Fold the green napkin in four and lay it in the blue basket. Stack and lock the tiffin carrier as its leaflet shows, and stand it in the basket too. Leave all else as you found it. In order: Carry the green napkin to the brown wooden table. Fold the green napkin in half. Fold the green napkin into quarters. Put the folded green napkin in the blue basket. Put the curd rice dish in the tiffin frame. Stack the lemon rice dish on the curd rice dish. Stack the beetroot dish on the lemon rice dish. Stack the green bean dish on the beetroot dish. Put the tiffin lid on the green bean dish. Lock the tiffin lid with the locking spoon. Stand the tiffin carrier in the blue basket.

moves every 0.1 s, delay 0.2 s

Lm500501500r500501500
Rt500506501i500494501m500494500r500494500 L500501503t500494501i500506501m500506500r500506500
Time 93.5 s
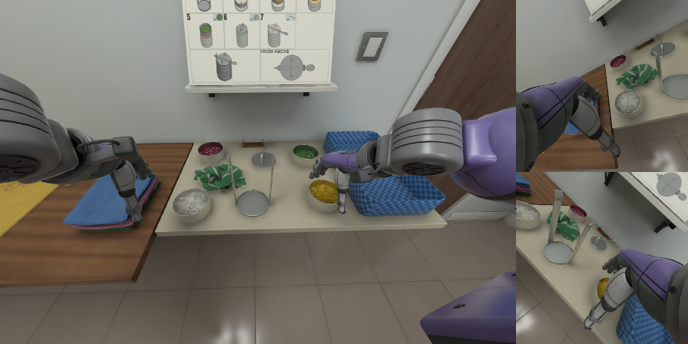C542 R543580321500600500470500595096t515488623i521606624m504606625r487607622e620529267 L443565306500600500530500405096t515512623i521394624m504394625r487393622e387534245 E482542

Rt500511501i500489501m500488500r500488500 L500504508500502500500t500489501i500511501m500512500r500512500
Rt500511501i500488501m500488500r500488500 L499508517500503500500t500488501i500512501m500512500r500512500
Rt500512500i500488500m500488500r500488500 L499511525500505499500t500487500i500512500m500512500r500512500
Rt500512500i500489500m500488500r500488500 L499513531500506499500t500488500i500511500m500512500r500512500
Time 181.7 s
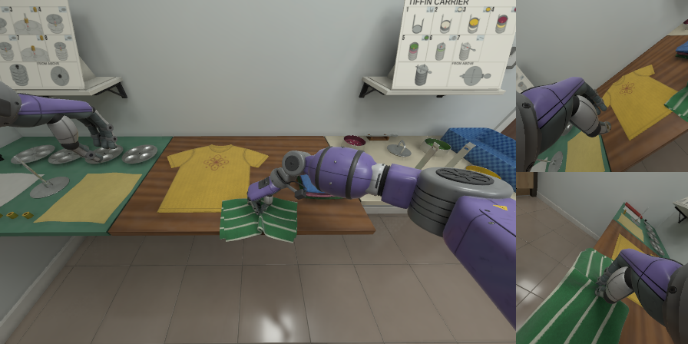C542 R502620338500600500400500500000t516540623i522552626m503548624r487547621e578553292 L418552325501599514491514401023t515473624i521434625m504434625r487433622e375531236 E500542

R500467504e504480504
R500463503
R502461502500502500500
R503458501500503500500
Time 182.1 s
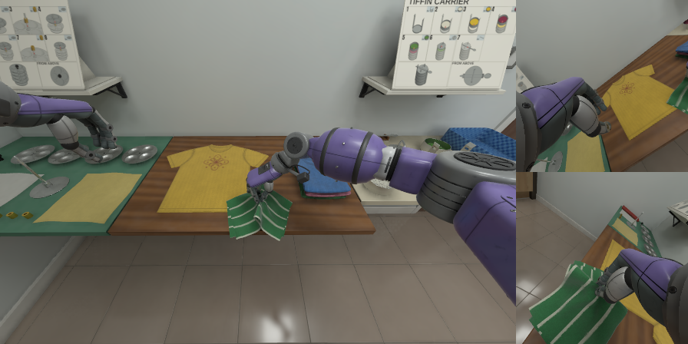C542 R502606339500600500400500500000t516540623i521552626m503548624r487547621e580545293 L418552325501599514491514401023t515473624i521434625m504434625r487433622e375531236 E500542

R505459500500505500500
R507460500500508500500e512476496
R509464500500510501500e514477494
R511466501500512501500e516479492
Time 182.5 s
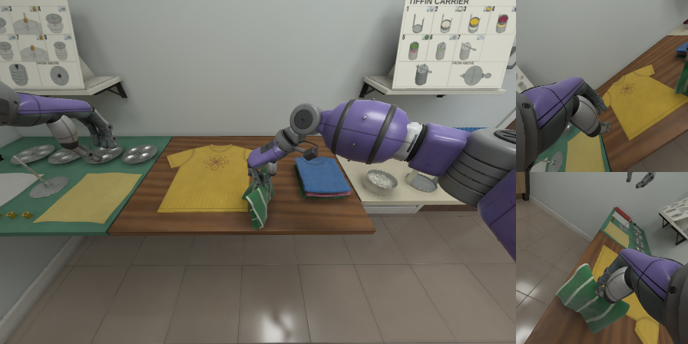C542 R504589340500600501400500508000t516540623i521552626m503548624r487547621e584536292 L418552325501599514491514401023t515473624i521434625m504434625r487433622e375531236 E500542

R513470500501514501500e518482490
R515473500501516501500e519483488
R516476500501517501500e518483487
R516480500501518501500e519485485
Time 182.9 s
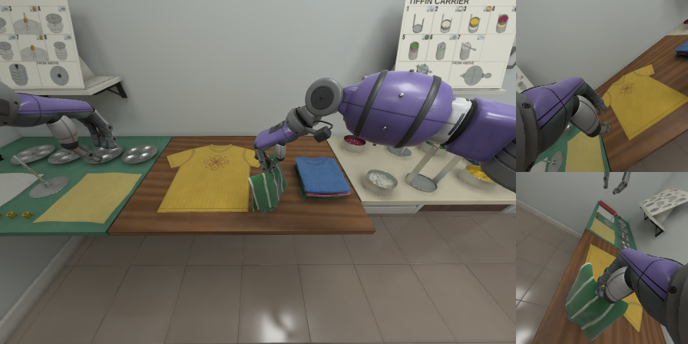C542 R509575340498600502404498528000t516540623i521552626m503548624r487547621e592528288 L418552325501599514491514401023t515473624i521434625m504434625r487433622e375531236 E500542

R517481500501518502500m502489494e518487485
R517483500501518502500e514488487
R517482500501518501500e514487486
R516482500501518501500e512488487
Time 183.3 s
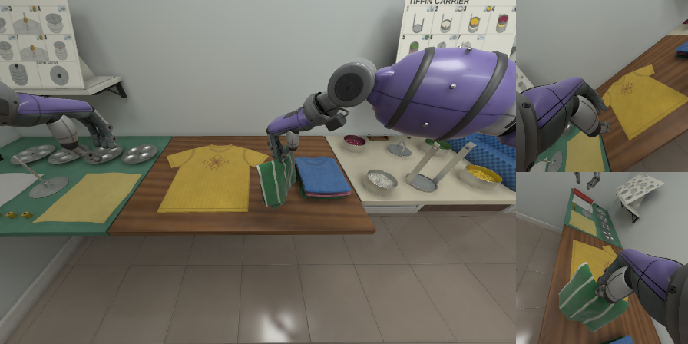C542 R517566340497600505415495553000t516540623i521552626m503547624r487547621e599522282 L418552325501599514491514401023t515473624i521434625m504434625r487433622e375531236 E500542

R516483500501518501500e510489488
R517481500501519501500
R517482500501518501500
R517483500501519501500
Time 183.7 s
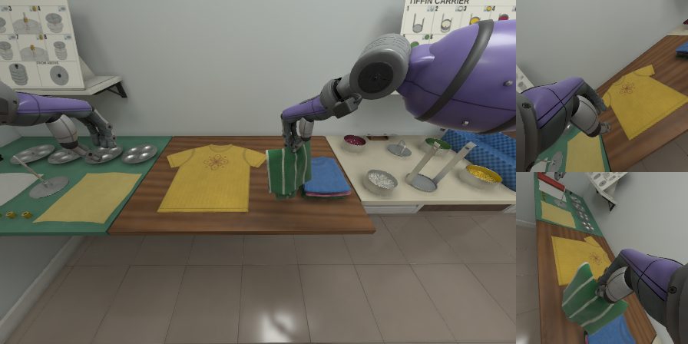C542 R524559340497600507432492573000t516540623i521552626m503547624r487547621e603517276 L418552325501599514491514401023t515473624i521434625m504434625r487433622e375531236 E500542

R516482500501518501500
R517481500501518501500
R517482500501518501500
R516483500501518501500
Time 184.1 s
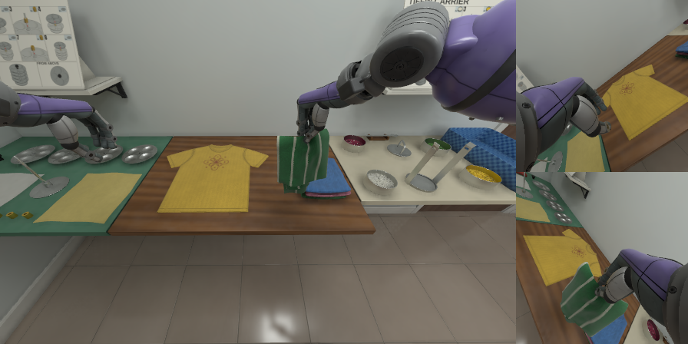C542 R531551340497599510455490589000t516540623i521552626m503547624r487547621e606514272 L418552325501599514491514401023t515473624i521434625m504434625r487433622e375531236 E500542

R516483500501518500500e501488494
R515483500501517500500
R513485500501515501500
R512487500501514501500
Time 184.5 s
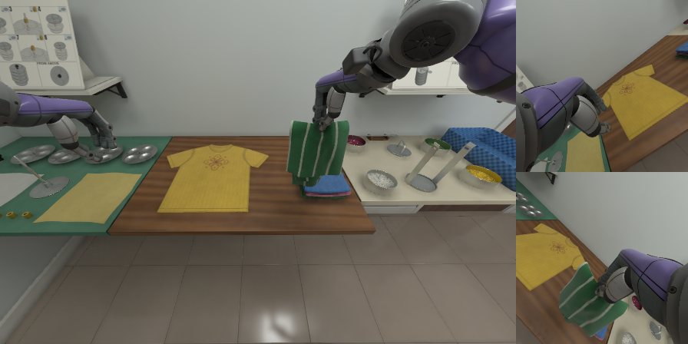C542 R538544340499599512479488597000t516540623i521552626m503547624r487547621e607509270 L418552325501599514491514401023t515473624i521434625m504434625r487433622e375531236 E500542

R510489500501511500500
R507491500501509500500
R505494500500506500500
R504496500500504500500
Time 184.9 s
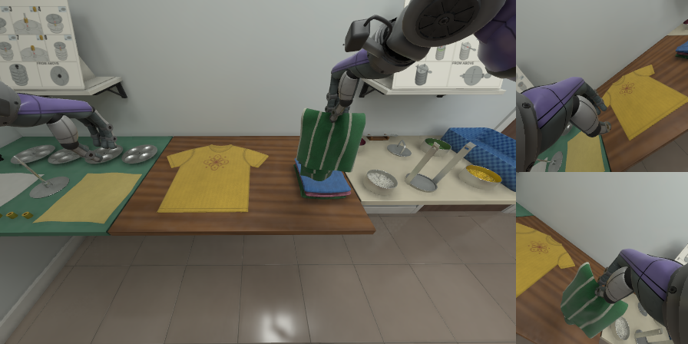C542 R542539340500599514497486599000t516540623i522552626m503547624r487547621e607507269 L418552325501599514491514401023t515473624i521434625m504434625r487433622e374531236 E500542

hold
R501499500500501500500
R500500500
hold
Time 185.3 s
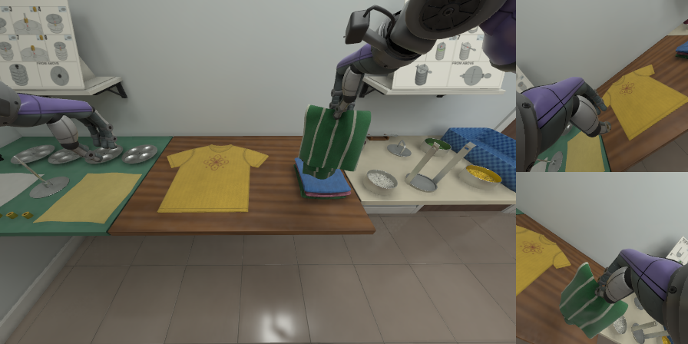C542 R544538340500599514500486599000t516540623i522552626m503547624r487547621e607507269 L418552325501599514491514401023t515473624i521434625m504434625r487433622e374531236 E500542

hold
hold
hold
hold
hold
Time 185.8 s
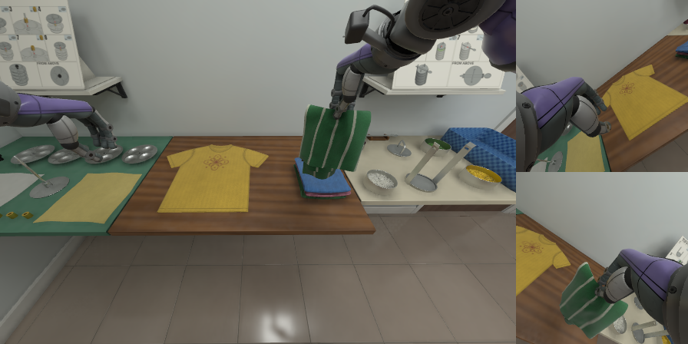C542 R544538340500599514501486599000t516540623i522552626m503547624r487547621e607507269 L418552325501599514491514401023t515473624i521434625m504434625r487433622e374531236 E500542

hold
hold
hold
hold
B500499500
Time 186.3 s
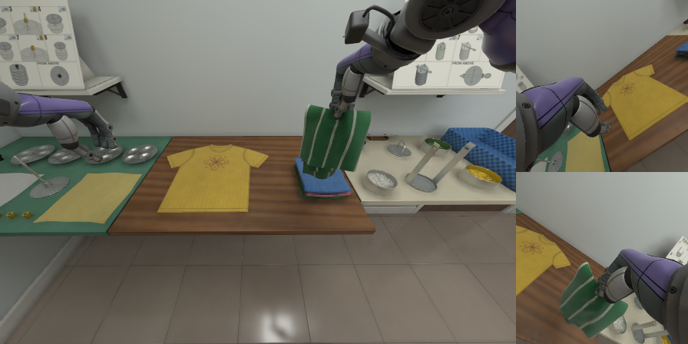C542 R544538340500599513501487599000t516540623i522552626m503547624r487547621e607507269 L418552325501599514491514401023t515473624i521434625m504434625r487433622e375531236 E500542

B500498500
B500496500
L501500500 B501493500
B501491500
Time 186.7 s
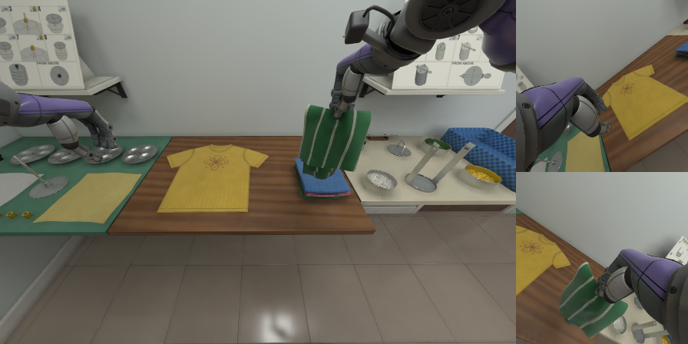C542 R544538340500599513501487599000t516540623i522552626m503547624r487547621e607507269 L418552325501599514491514401023t515473624i521434625m504434625r487433622e375531236 E500542

B501489500
B501487500
B502484500
B502482500
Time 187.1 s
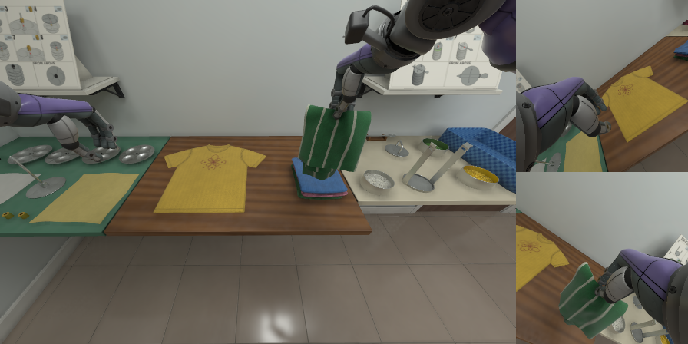C542 R544538340500599513501487599000t516540623i522552626m503547624r487547621e607507269 L419552325501599514491514401023t515473624i521434625m504434625r487433622e375531236 E500542

B502481500
B502479500
B502477500
B502475500
